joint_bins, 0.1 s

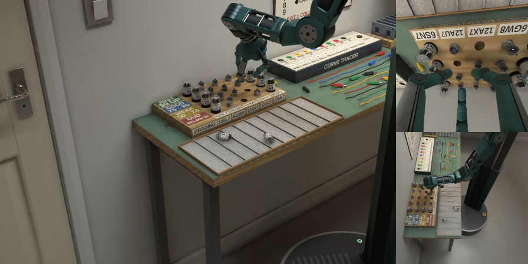R joints 40 15 81 -36 -111 -39, 331 -326 110, 10 -34 -93, 99 -3 12, 44, tips 0 -31 152, 26 15 152, -26 15 152. Torso joints 824. Base. Camera 588 1357 859, -4 -87 -49, -100 8 -4

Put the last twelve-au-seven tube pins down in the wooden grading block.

127 118 142 153 126 152 76 128 128 128 128 128 128 128 128 128 128 128 128 128
